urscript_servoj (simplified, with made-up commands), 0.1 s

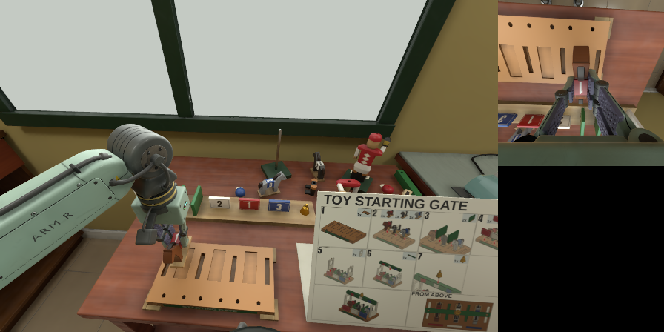R joints -106 102 67 133 -114 -97 -34, 483 190 112, 1 0 -100, -5 100 0, 19. Torso joints 608. Base. Camera 242 7 529, 78 6 -62, 8 -100 0
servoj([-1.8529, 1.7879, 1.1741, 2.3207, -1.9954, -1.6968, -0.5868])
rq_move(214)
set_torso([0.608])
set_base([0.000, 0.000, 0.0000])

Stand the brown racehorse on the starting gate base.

servoj([-1.8706, 1.7695, 1.2120, 2.3595, -1.9655, -1.6748, -0.5544])
rq_move(254)
